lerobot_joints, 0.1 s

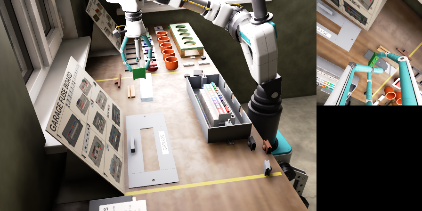R joints 133 9 -93 68 -68 100 -33, 614 90 152, 0 0 -100, 6 -100 0, 59, tips 0 39 171, 30 17 200, -29 17 201. Torso joints 132. Base. Camera 633 1121 666, -7 -83 -56, -99 12 -6
{"j1.pos": 132.7, "j2.pos": 8.7, "j3.pos": -92.9, "j4.pos": 67.6, "j5.pos": -68.4, "j6.pos": 99.8, "j7.pos": -33.5, "grip.pos": 34, "thumb_x.pos": 0.0, "thumb_y.pos": 39.4, "thumb_z.pos": 171.0, "index_x.pos": 30.5, "index_y.pos": 17.2, "index_z.pos": 200.5, "middle_x.pos": -29.4, "middle_y.pos": 16.7, "middle_z.pos": 200.6, "t1.pos": 132.3, "forward.pos": 0.0, "left.pos": 0.0, "turn_left.pos": 0.0}

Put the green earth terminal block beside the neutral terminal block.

{"j1.pos": 132.9, "j2.pos": 9.1, "j3.pos": -92.6, "j4.pos": 69.6, "j5.pos": -68.2, "j6.pos": 99.6, "j7.pos": -31.9, "grip.pos": 25, "thumb_x.pos": 0.0, "thumb_y.pos": 39.5, "thumb_z.pos": 171.0, "index_x.pos": 16.9, "index_y.pos": 15.4, "index_z.pos": 198.2, "middle_x.pos": -15.6, "middle_y.pos": 15.6, "middle_z.pos": 198.2, "t1.pos": 132.4, "forward.pos": 0.0, "left.pos": 0.1, "turn_left.pos": 0.0}
